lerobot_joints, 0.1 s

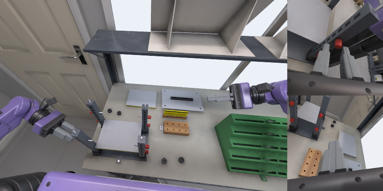R joints 140 90 39 113 -2 -77 87, 429 -240 280, 5 93 -36, 83 16 53, 0. L joints 101 115 68 124 -1 -113 150, 256 311 189, -26 -85 -46, -88 1 47, 25. Torso joints 744. Base. Head 6 52. Camera 124 6 653, 62 6 -78, 10 -99 0
{"right_j1.pos": 140.5, "right_j2.pos": 90.1, "right_j3.pos": 39.1, "right_j4.pos": 113.1, "right_j5.pos": -1.8, "right_j6.pos": -77.2, "right_j7.pos": 86.8, "right_grip.pos": 0, "left_j1.pos": 101.3, "left_j2.pos": 114.5, "left_j3.pos": 68.3, "left_j4.pos": 123.7, "left_j5.pos": -1.2, "left_j6.pos": -112.8, "left_j7.pos": 150.4, "left_grip.pos": 26, "t1.pos": 743.8, "forward.pos": 0.0, "left.pos": 0.0, "turn_left.pos": 0.0, "pan.pos": 5.7, "tilt.pos": 51.6}

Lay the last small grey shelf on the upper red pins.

{"right_j1.pos": 135.6, "right_j2.pos": 76.8, "right_j3.pos": 37.7, "right_j4.pos": 110.2, "right_j5.pos": -2.3, "right_j6.pos": -70.7, "right_j7.pos": 73.1, "right_grip.pos": 0, "left_j1.pos": 104.6, "left_j2.pos": 105.9, "left_j3.pos": 66.6, "left_j4.pos": 116.5, "left_j5.pos": -3.4, "left_j6.pos": -112.4, "left_j7.pos": 141.1, "left_grip.pos": 26, "t1.pos": 743.8, "forward.pos": 0.0, "left.pos": 0.0, "turn_left.pos": 0.0, "pan.pos": 5.7, "tilt.pos": 51.5}
